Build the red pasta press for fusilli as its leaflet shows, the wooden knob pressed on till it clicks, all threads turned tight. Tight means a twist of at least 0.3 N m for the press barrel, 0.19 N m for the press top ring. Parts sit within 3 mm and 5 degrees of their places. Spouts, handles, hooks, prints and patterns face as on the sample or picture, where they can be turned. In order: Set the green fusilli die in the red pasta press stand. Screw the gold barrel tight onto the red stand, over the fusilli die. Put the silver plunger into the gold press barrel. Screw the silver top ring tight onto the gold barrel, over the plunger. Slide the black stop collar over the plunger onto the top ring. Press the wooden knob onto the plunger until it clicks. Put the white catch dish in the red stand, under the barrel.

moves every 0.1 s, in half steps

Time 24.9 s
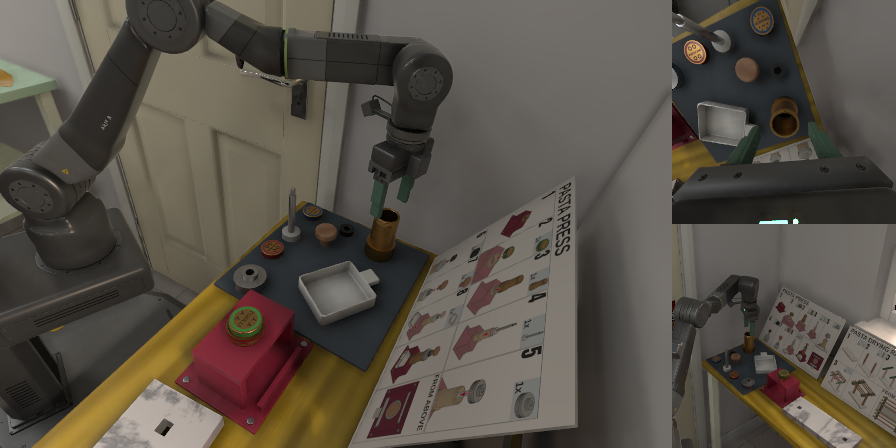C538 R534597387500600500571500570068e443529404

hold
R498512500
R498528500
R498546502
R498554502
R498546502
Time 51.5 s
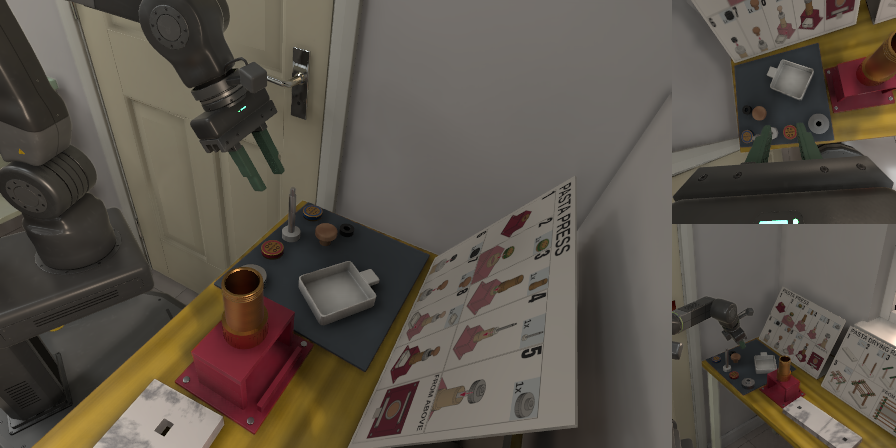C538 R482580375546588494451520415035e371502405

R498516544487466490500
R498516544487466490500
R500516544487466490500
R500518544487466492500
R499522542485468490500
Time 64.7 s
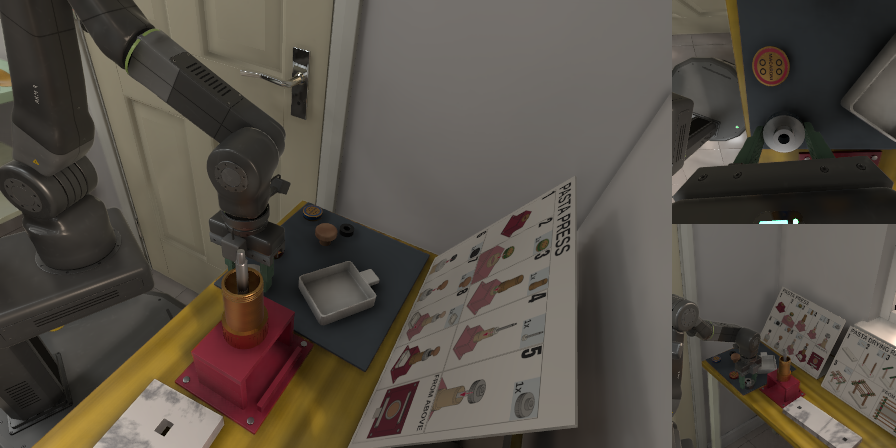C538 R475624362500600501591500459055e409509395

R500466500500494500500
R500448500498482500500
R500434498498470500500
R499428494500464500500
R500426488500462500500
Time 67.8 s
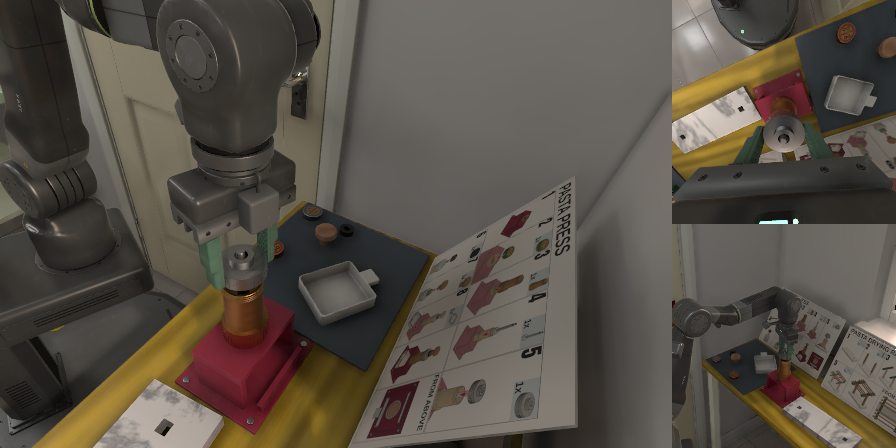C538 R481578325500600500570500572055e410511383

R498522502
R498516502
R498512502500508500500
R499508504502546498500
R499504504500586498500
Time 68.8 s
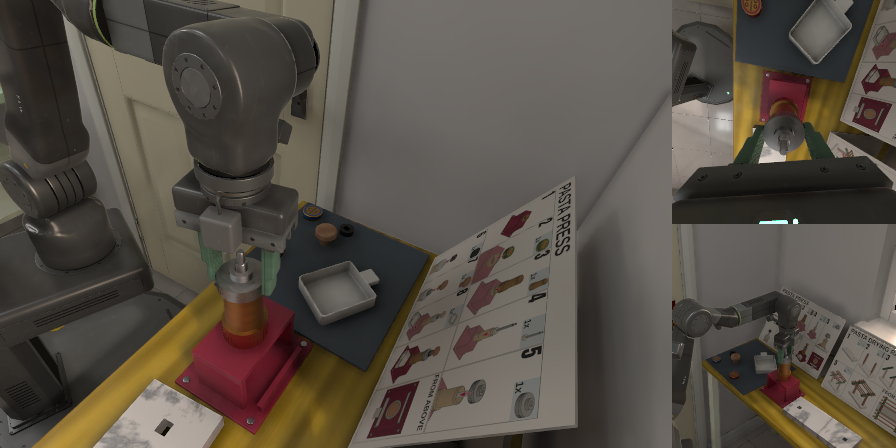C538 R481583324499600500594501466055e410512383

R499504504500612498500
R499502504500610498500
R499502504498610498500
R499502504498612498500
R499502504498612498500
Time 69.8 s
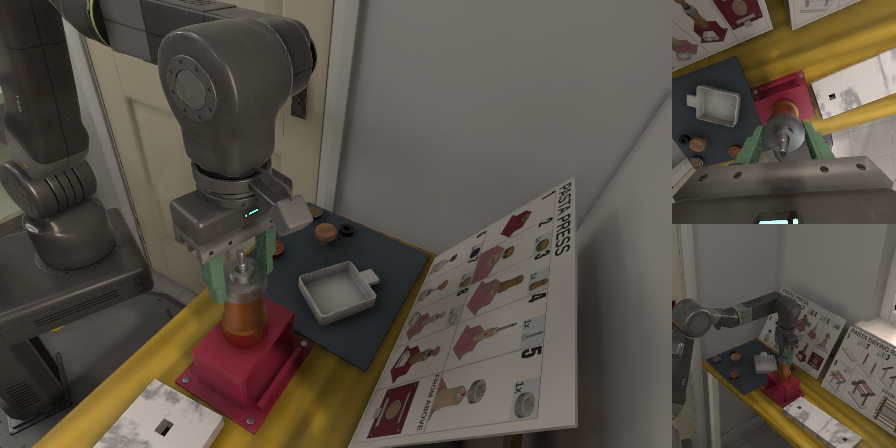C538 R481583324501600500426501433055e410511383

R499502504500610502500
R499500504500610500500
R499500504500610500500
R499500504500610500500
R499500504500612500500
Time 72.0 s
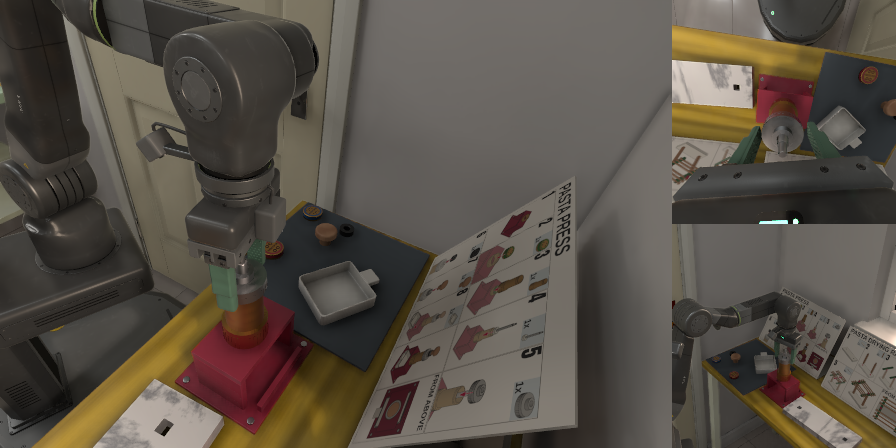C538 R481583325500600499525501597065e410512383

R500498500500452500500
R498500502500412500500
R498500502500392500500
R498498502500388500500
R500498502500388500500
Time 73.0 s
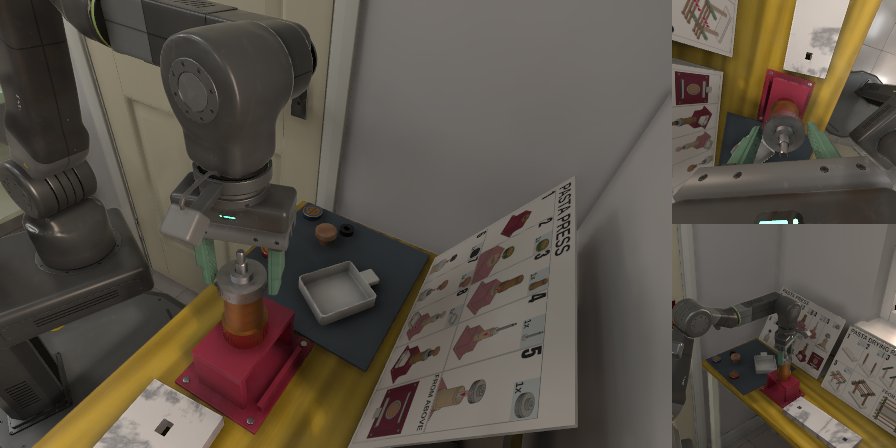C538 R481583324500600500400500502065e410512383

R500498502500388500500
R498498502500390500500
R498500502500390500500
R498500502500388500500
R498498502500388500500
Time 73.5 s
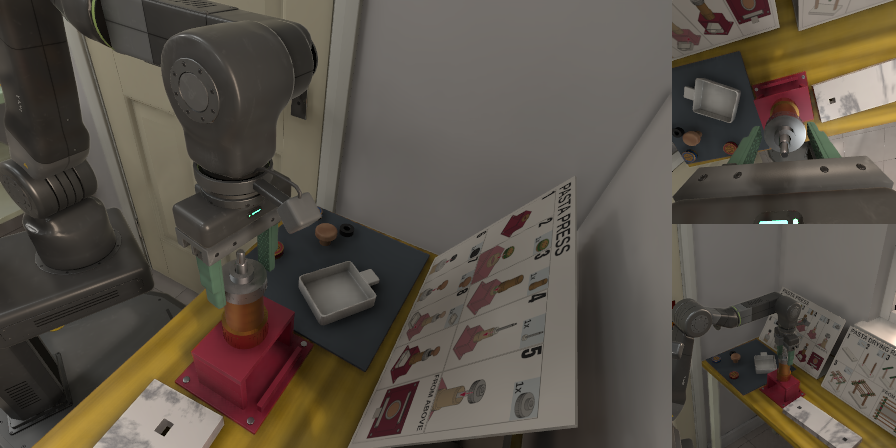C538 R481583325500600500449500414065e410511383

R500498502500388500500
R500498502500390500500
R500500502500390500500
R498498502498388500500
R498498500498388500500
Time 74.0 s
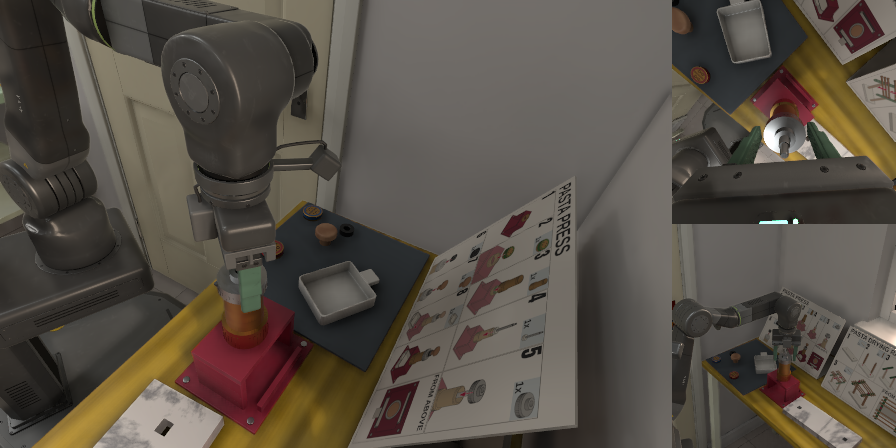C538 R481583325500600500548500413065e410511383

R498498502500388500500
R500500502500396502500
R500500502500436500500
R500498502500478500500
R498498500
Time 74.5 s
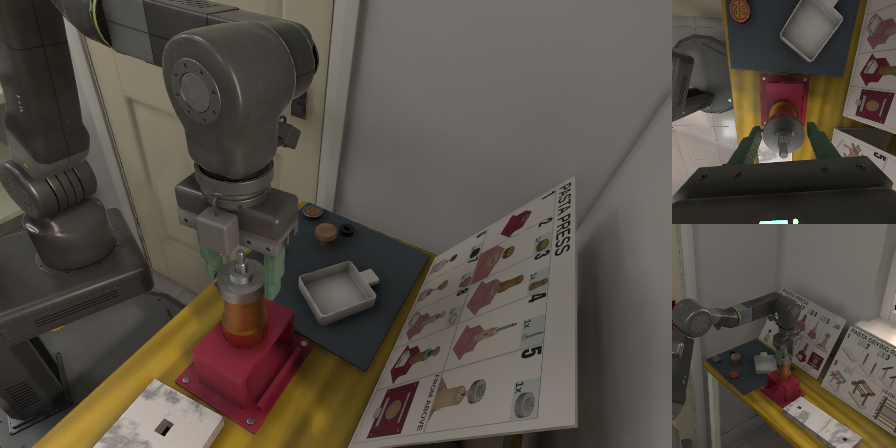C538 R481583325500600500594500465065e410512383

R498498500500500500460
R498500502500500500460
R498500502500500500460
R500498502
R500498502500500500490
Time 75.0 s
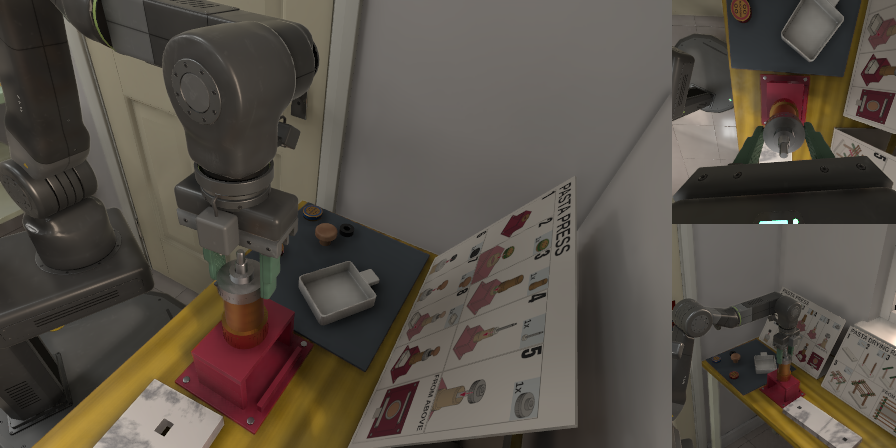C538 R481583325500600500594500465055e410512383

R500498502500500500490
R500498502500508500490
R500498502498546500500
R500498502498588500500
R498498502500608500500
R498498502498612500500
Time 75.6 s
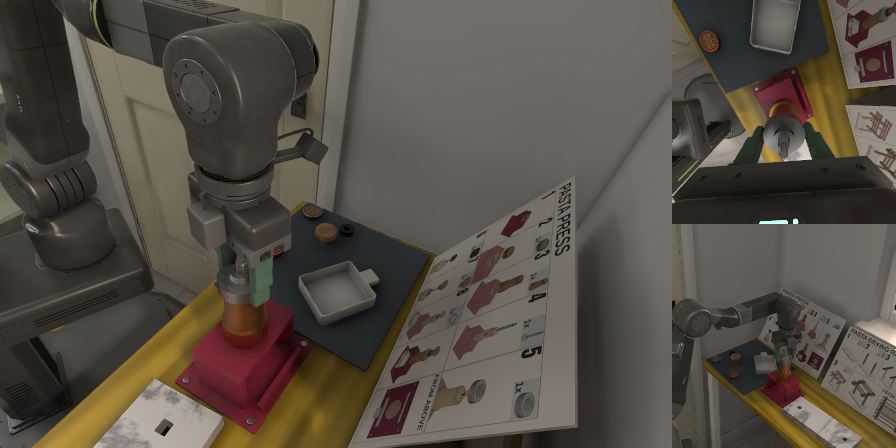C538 R481583325500600500562500422055e410512383

R498498502498612500500
R498498502498612500500
R498498502498610500500
R498498504498610500500
R498498504498612500500
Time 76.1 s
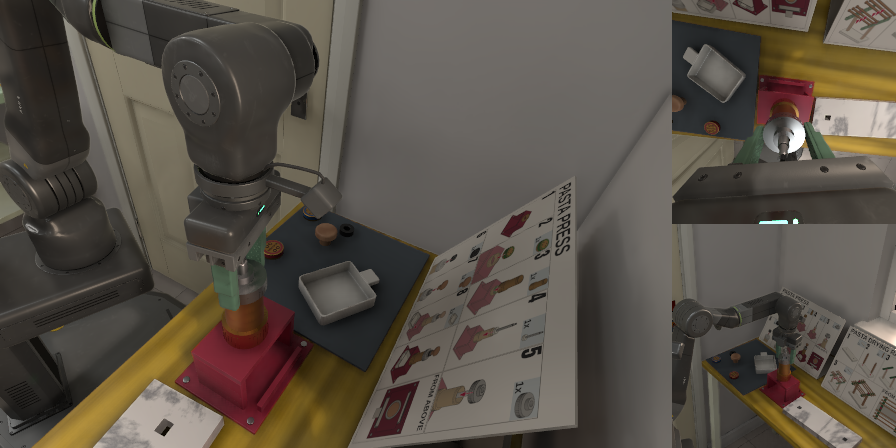C538 R481584324500600500463500407055e410512383

R498498504498612500500
R498498504500612500500
R498498504500612500500
R499498506500612500500
R499498506500610500500
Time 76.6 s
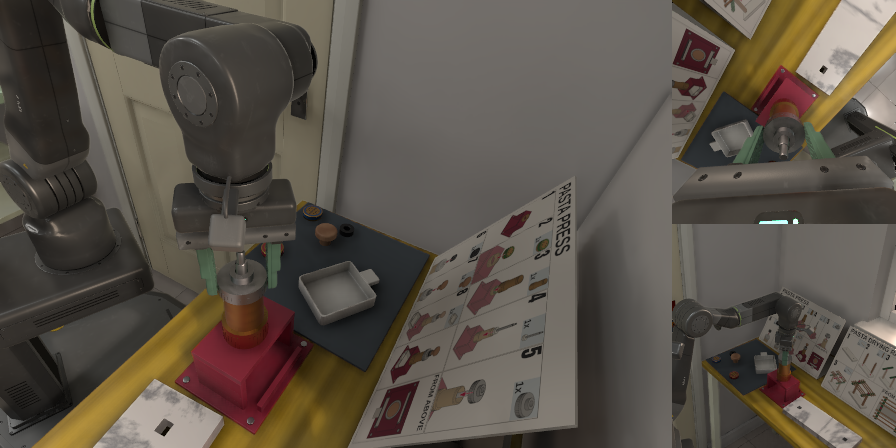C538 R481584324500600500401500486055e410512383

R499498506500610500500
R499498506500612500500
R499498506500612500500
R501498506500612500500
R501498504500612500500
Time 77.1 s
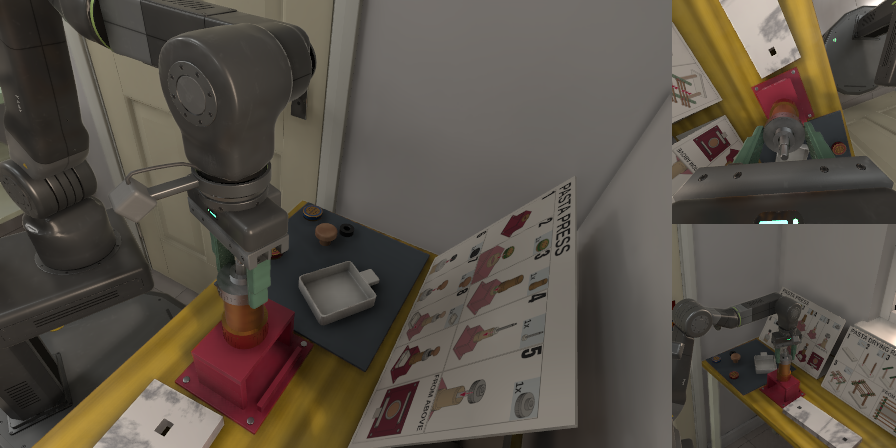C538 R481584324500600500438500579055e410511383

R501498504500610500500
R501498504500610500500
R501498504500604500500
R501498504500566500500
hold
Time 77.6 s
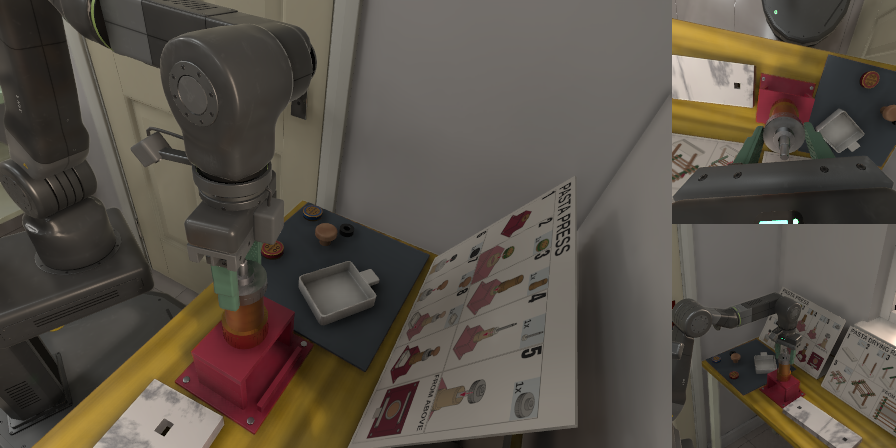C538 R481584324500600500523500597055e410512383

hold
R502498502500500500500
hold
R502498502500500500510
hold
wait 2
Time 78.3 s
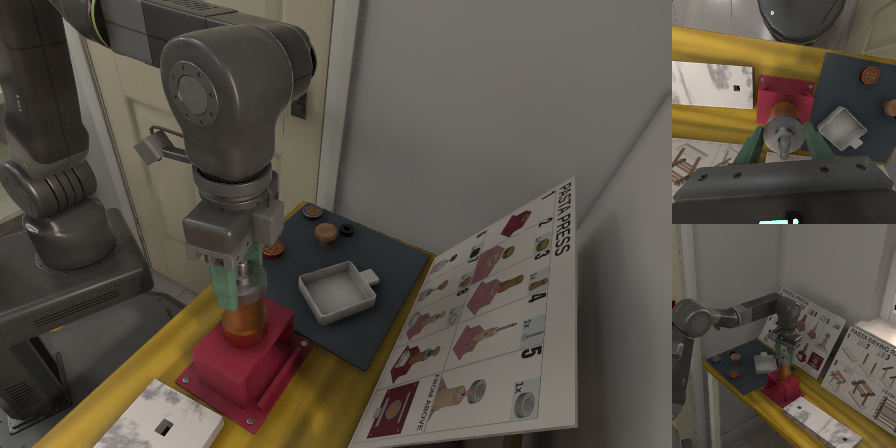C538 R481584324500600500525500597063e410512383

hold
R500500502500498500500
R498498502500490500500
R498498502500454500500
R500498502500414500500
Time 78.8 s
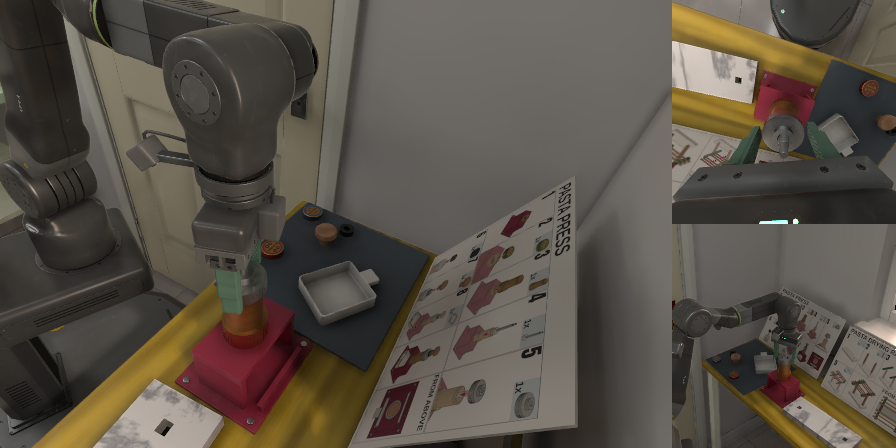C538 R481584325500600500502500600065e410512383

R500500502500394500500
R498500502500390500500
R498500502500390500500
R498498502500390500500
R500498502500390500500
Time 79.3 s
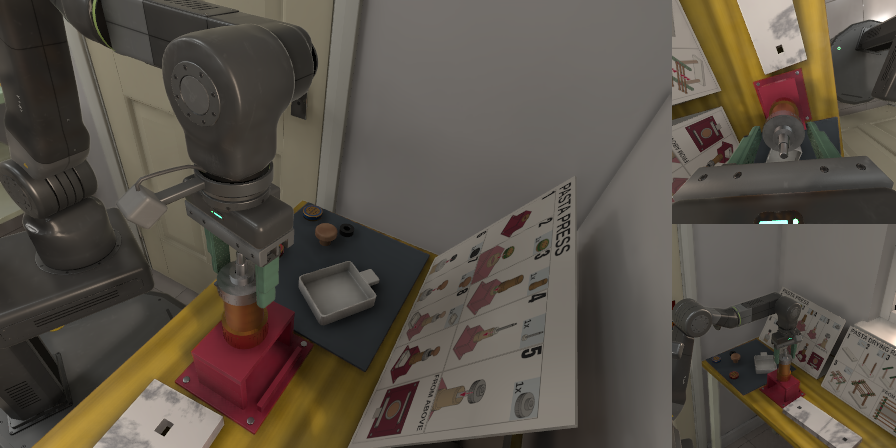C538 R481584325500600500415500553065e410512383

R500498502500390500500
R498500502500390500500
R498500502500390500500
R498498500500392500500
R500498500500392500500
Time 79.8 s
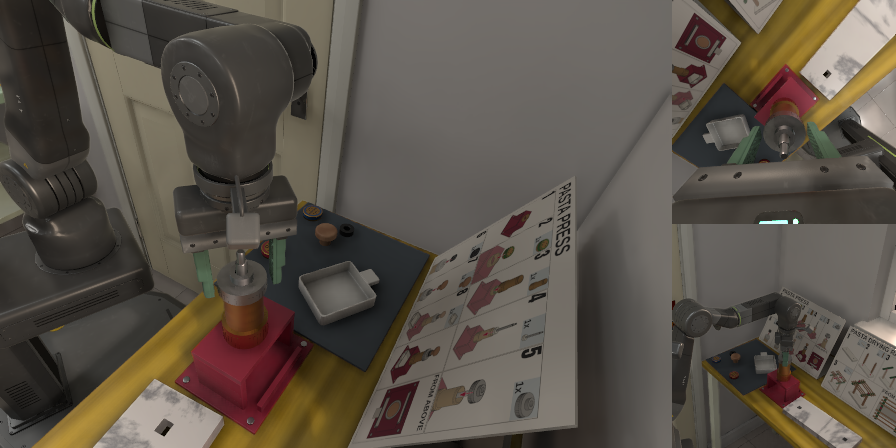C538 R481584325500600500411500455065e410512383

R500500502500390500500
R498500502500390500500
R498498502498390500500
R498498502498390500500
R500498502500390500500
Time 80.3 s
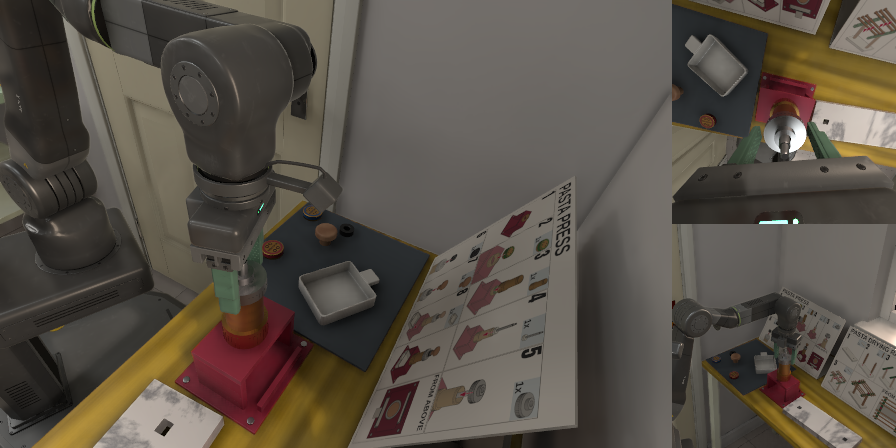C538 R481584325500600500494500400065e410511383

R500500500500390502500
R498500500500390500500
R498498502500390500500
R498498502500390500500
R500500502500390500500
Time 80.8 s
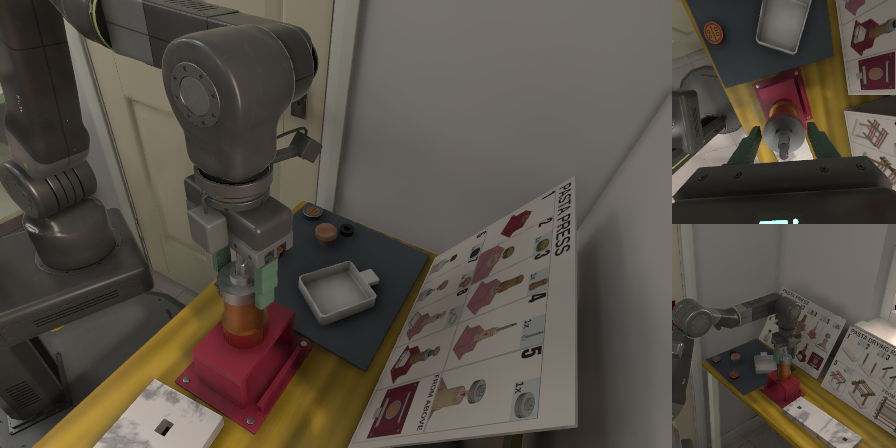C538 R481584325500600500583500444065e410512383

R500500502500392500500
R498498502498392500500
R498498502498390500500
R500498502500390500500
R500500502500390500500
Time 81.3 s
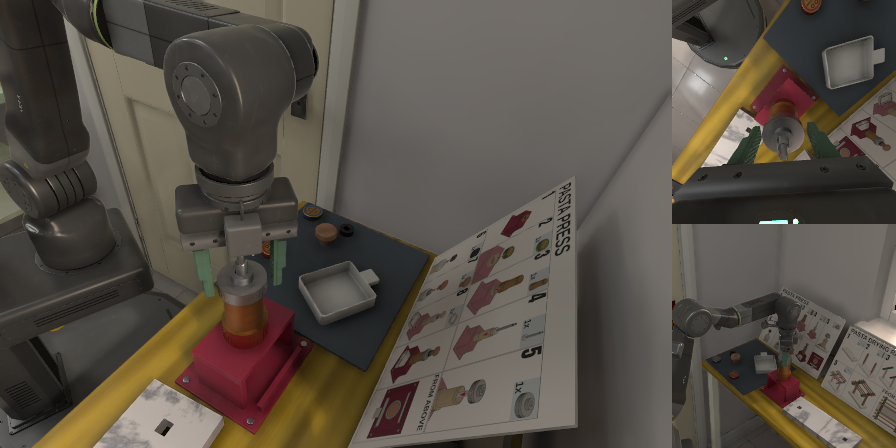C538 R481584325500600500591500541065e410512383

R498500502500398500500
R498498502500436500500
R500498500500476500500
hold
R498500502500502500460
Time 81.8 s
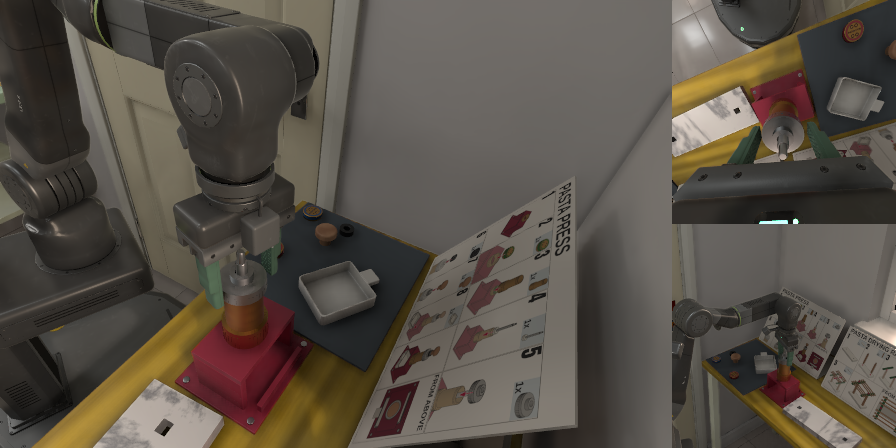C538 R481584325500600500568500573065e410512383

R498498502500502500460
R498498502500500500460
hold
R500500502500500500460
R500500502500500498490
R500500502500500498490
R500500502500500500490
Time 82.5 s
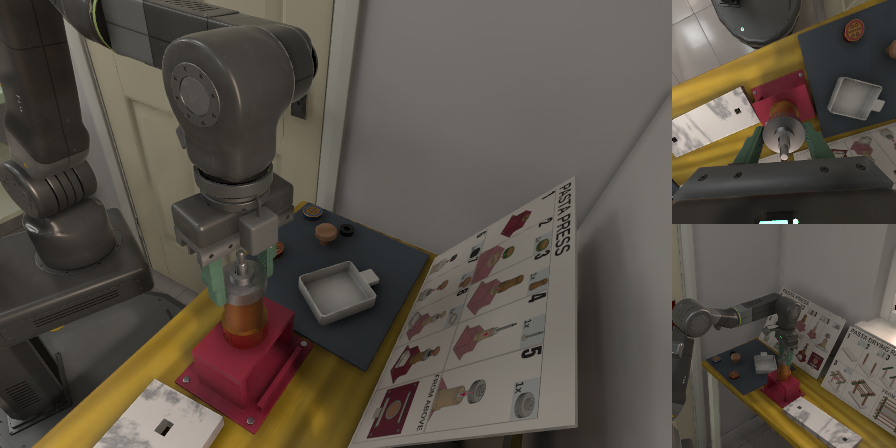C538 R481584324500600500568500573055e410512383

hold
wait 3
R499500504500544500500
R499500504500586500500
R500500502500602498500
R500500502500604498500
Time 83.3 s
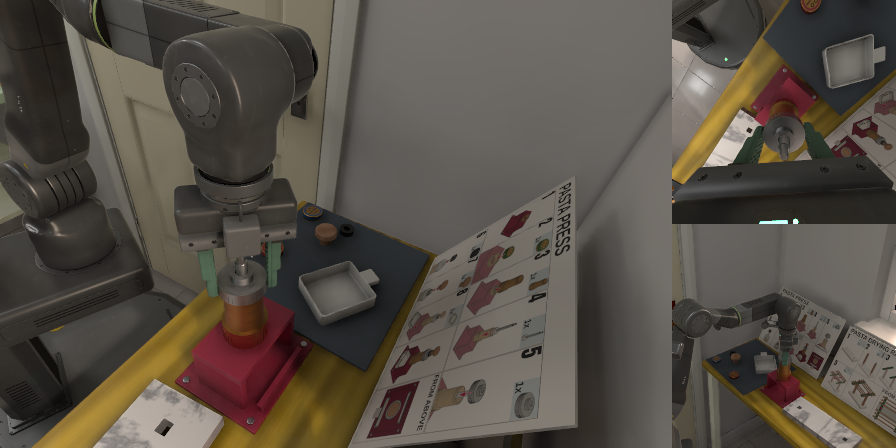C538 R481584324500600500598500521055e410512383

R500500502500604498500
R500500502500604498500
R500500502500604498500
R500500502500604498500
R500500502498604498500
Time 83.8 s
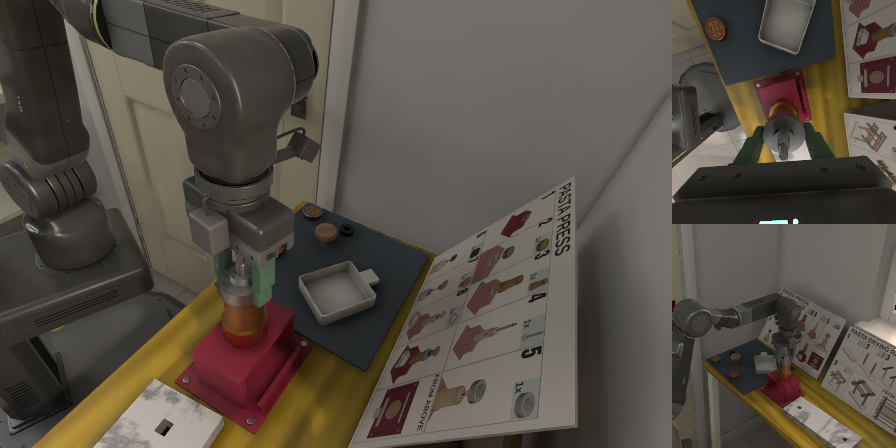C538 R481584324500600500572500431055e411512383

R499500504498604500500
R499500504498604500500
R499500504498604500500
R500500502498602500500
R500500502498602500500
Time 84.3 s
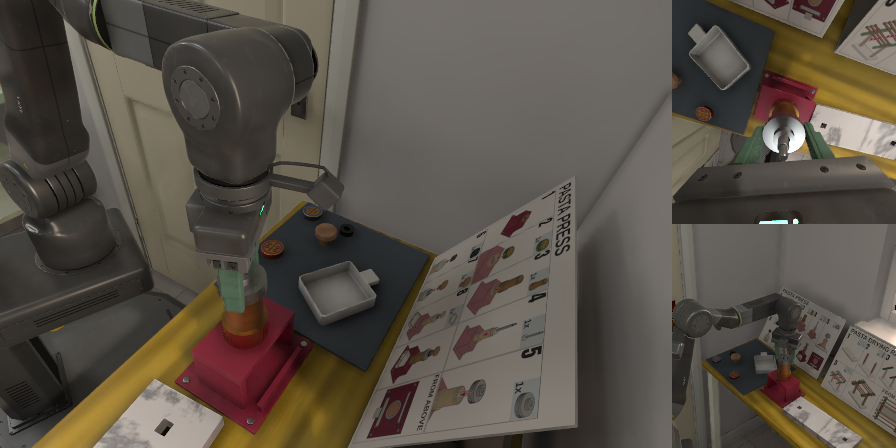C538 R481584324500600500484500401055e410512383

R499500504498604500500
R499500504498604500500
R499500504498604500500
R499500504498604500500
R499500504498606500500
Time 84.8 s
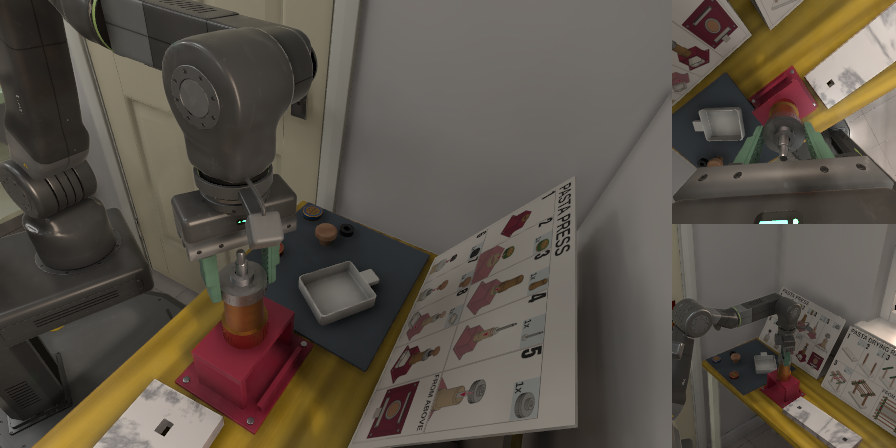C538 R481584324500600500411500454055e410512383

R499500504500610500500
R500500502500614500490
R500500500500614498490
R500500500500614500490
R500500500500606500500
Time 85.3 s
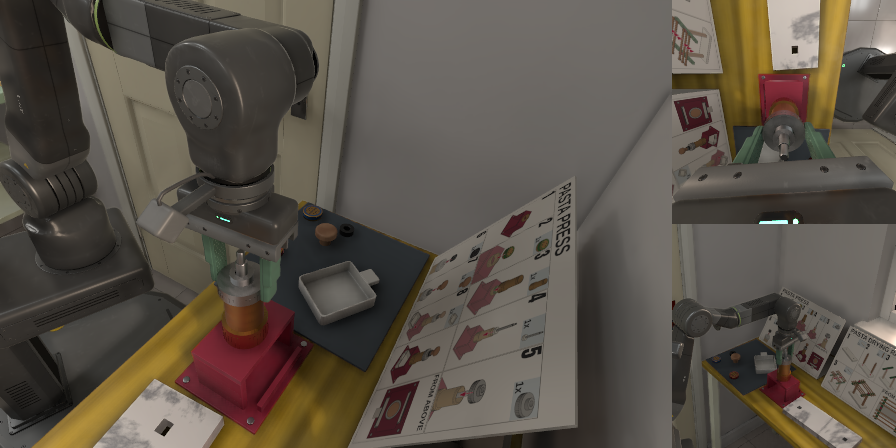C538 R481585325500600500411500546055e410512383

R498500500500572500500
R498498502500532500500
hold
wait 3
R498498502500512500515
hold
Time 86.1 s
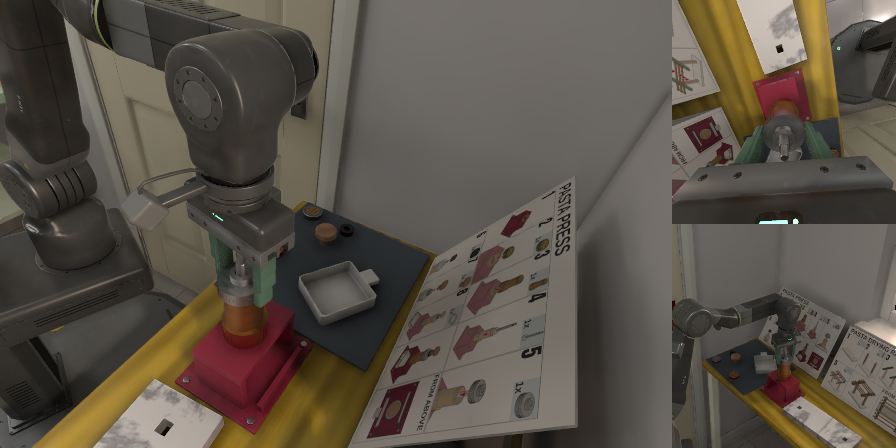C538 R481585325500600500421500561055e410512383

hold
hold
hold
hold
R500500500500478500500
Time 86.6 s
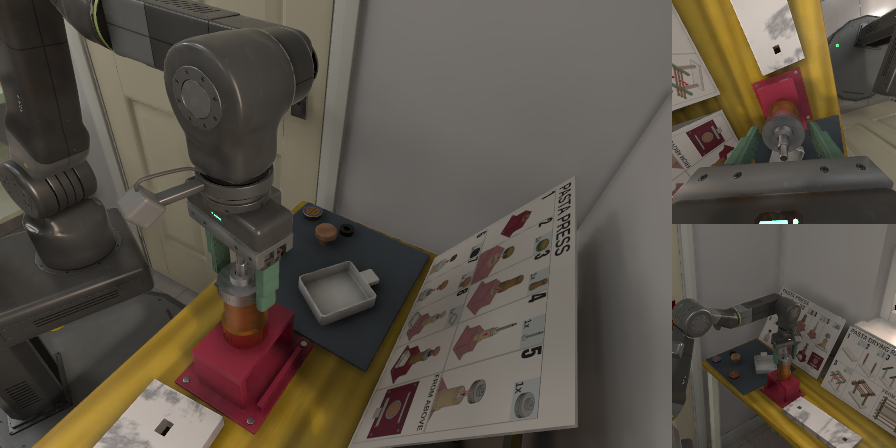C538 R481585325500600500423500564070e410512383

R500500500500432500500
R498500502500400500500
R498498502500390500500
R500490502500412498500
R500476502499452496500
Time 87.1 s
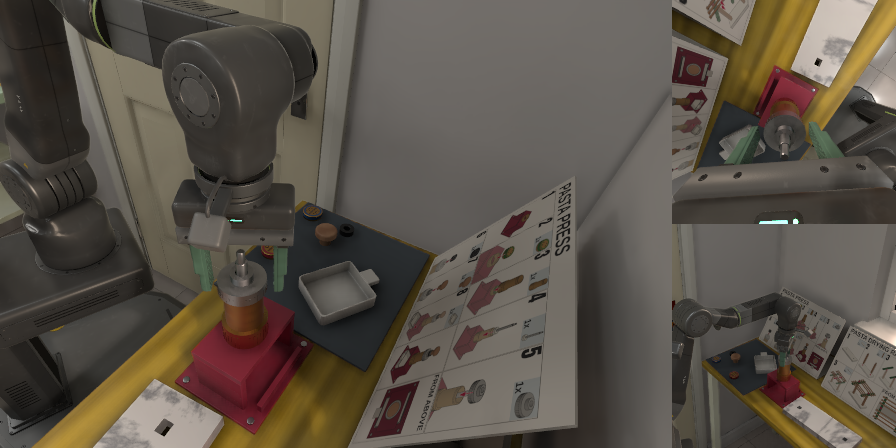C538 R481584325501600500401501488070e410512383

R500454502499474492500
R502428502498476488500
R505422507498472488483
R510434519498470488500
R518458535498470488500
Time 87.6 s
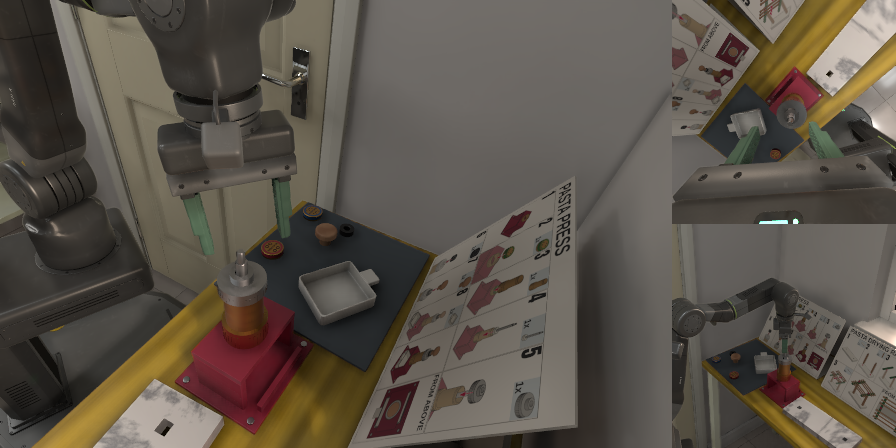C538 R483567327512599499408511463059e405509386

R524480549497468490500
R529498558495466489500
R531510560496464487500
R529514560498464488500
R527516560497464490500
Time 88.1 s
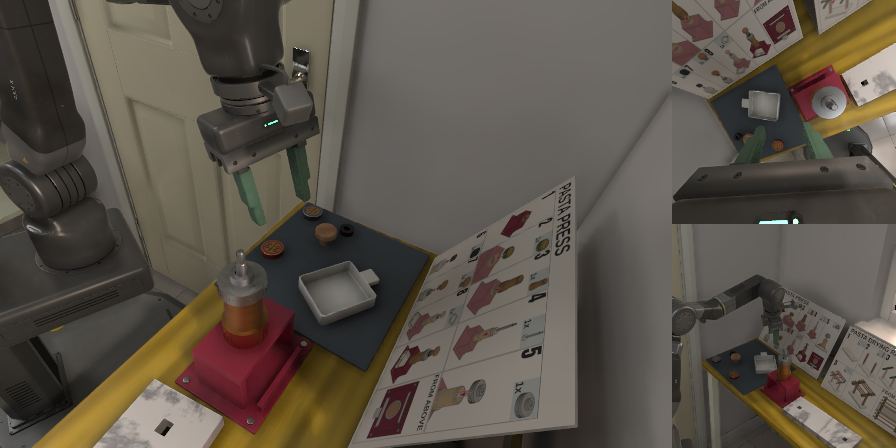C538 R491568343522598502426518435053e401507392

R527520558496466487500
R527522558496466487500
R527522558496464487500
R527526558496464487500
R527526558496466487500
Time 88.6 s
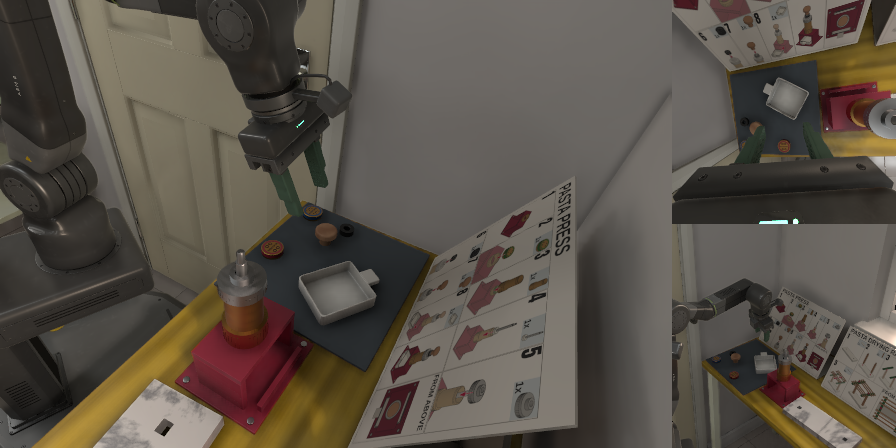C538 R499575358532595506454521414053e398506396

R527526560496466485500
R527528558496466485500
R525530558496466485500
R527532558494466485500
R525532558494466485500
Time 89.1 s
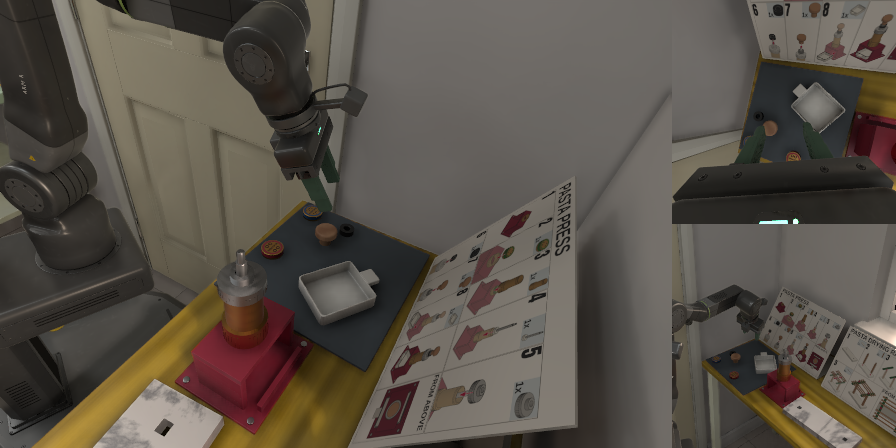C538 R507583374541590514487520403053e399506399

R525534558494466485500
R525536558494466483500
R525538556494468483500
R525542556494468483500
R525544556494468483500
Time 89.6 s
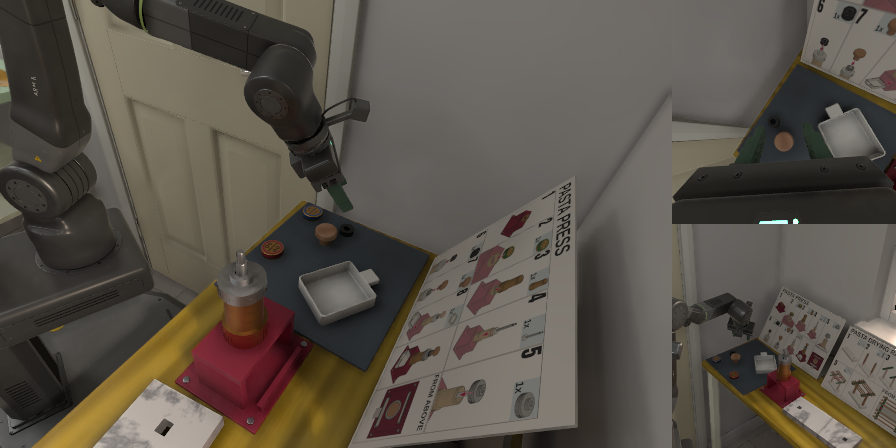C538 R514594389549584523521514403053e403507401

R523546555492468481500
R521550553492468481500
R520554549492470481500
R515554536494474483500
R507548523496482485500
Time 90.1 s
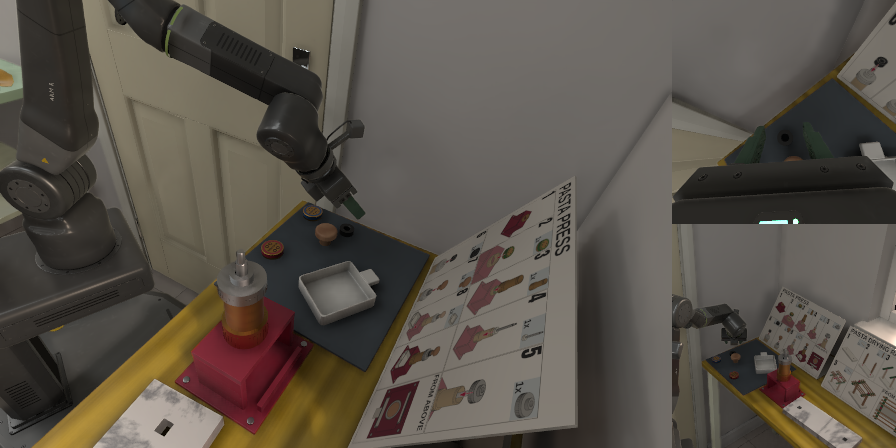C538 R520609401555578531547502412053e412510402

R503538510497490492500
R499528504499496496500
R498518502
R498506500
hold
hold
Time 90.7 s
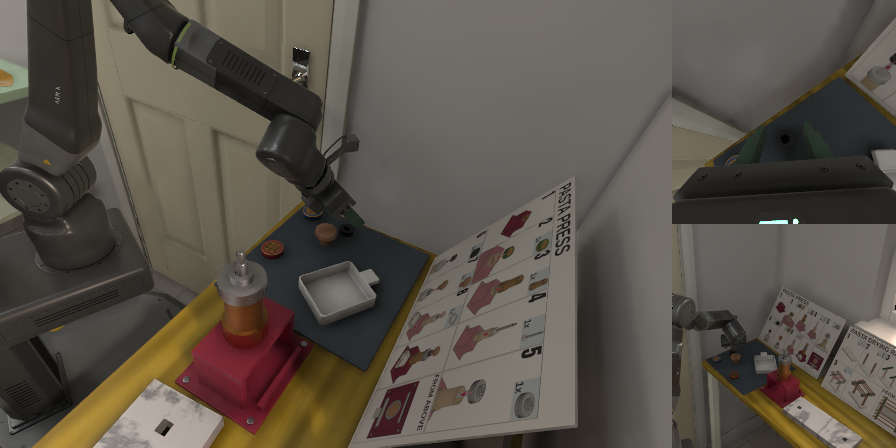C538 R520614402556576532550500413053e416512401

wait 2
R498506502
R496516501
R496528501
R498534500
R498530500
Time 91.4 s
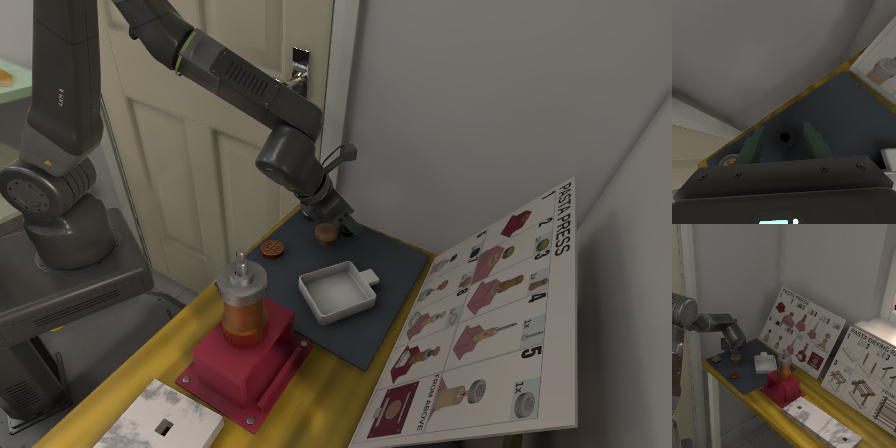C538 R520620402556576532550500413053e419513401

R498520500
hold
hold
hold
R498498502500498500460
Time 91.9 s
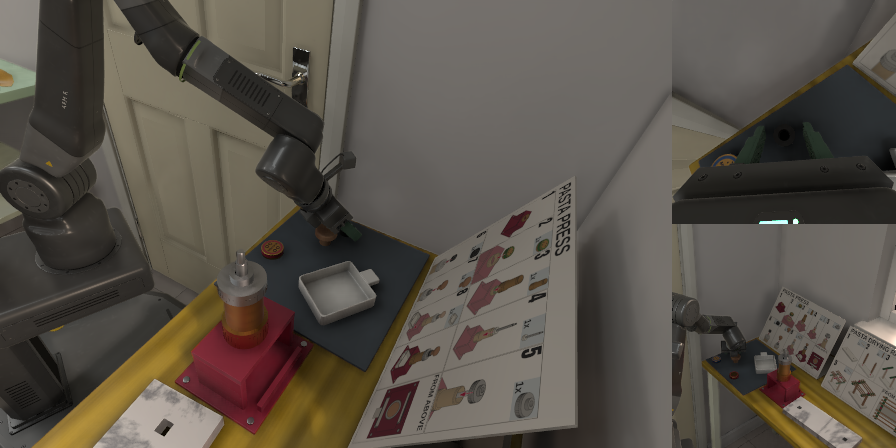C538 R520623402556576532550500413053e420514401

R498498502500498500460
R498498500500500500460
hold
R498498500500500500466
hold
R498490502
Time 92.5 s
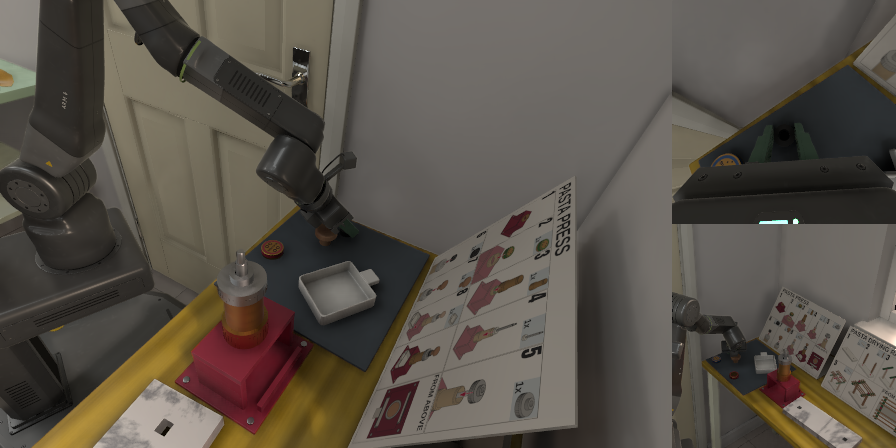C538 R520623402556576533550500414029e421514401

R498476502
R493454491500506500500
R487432474500514500500
R477418457500520500500
R471418442498522502500
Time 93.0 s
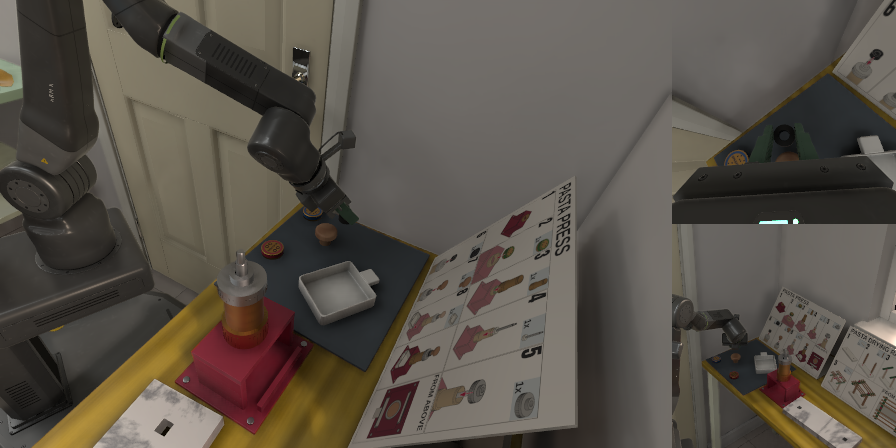C538 R518609397558576528542500409029e410509401

R468424433498526502500
R467428429500528502500
R463432425500528500500
R462434422498528500500
R462436422498530500500
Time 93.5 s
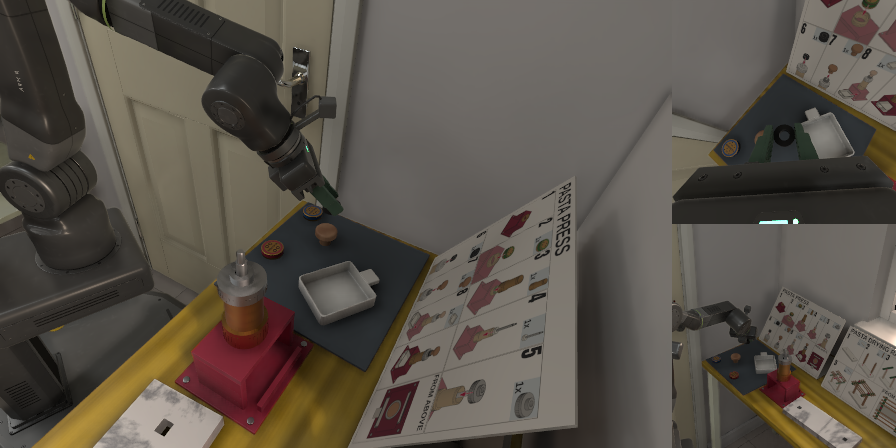C538 R508590377562577512518500402029e393504401

R462438420500532500500
R460442418500532500500
R460442416498530500500
R458444416498532500500
R458448416500532500500
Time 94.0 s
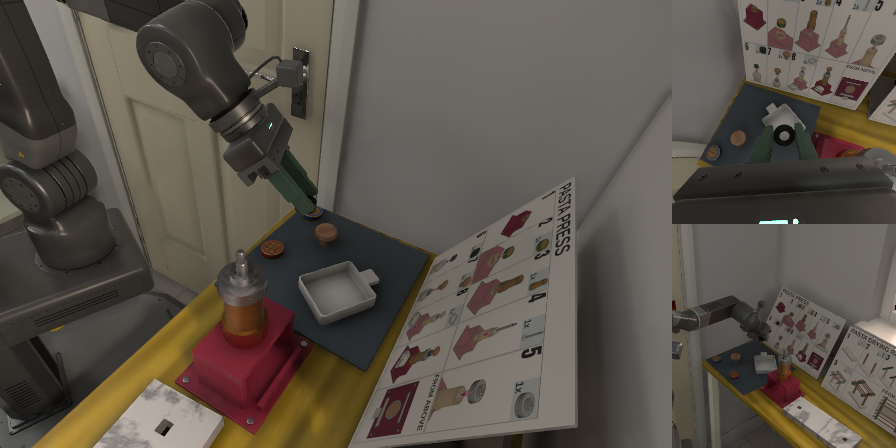C538 R498574354563577493489500401029e382503401

R458450416500532500500
R457452414498534500500
R455456414498534498500
R457464414498532498500
R465482429498528500500
